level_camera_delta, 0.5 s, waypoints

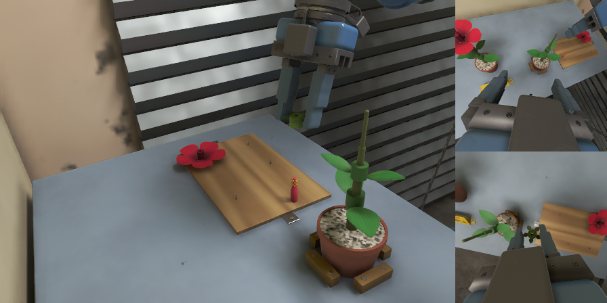R 82 213 455, -23 94 -25, -74 0 67, 35. L 295 154 306, -69 72 5, 8 0 100, 94. Base. Camera 411, -4 50 86, 100 7 0

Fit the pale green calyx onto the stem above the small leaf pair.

R549428439500462500497 L500500500 B500500500
